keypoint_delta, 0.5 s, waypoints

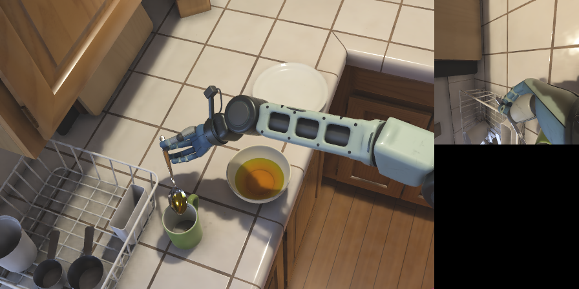R -228 956 622, -95 2 -30, -12 90 43, 0, tips 17 40 101, 18 50 103, 7 48 99, -10 62 102, -23 63 92. Camera 1117, -10 84 54, 99 11 0

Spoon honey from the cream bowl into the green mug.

R471467491519509458511499469t500522487i499489495m497488493r500500500l500500500
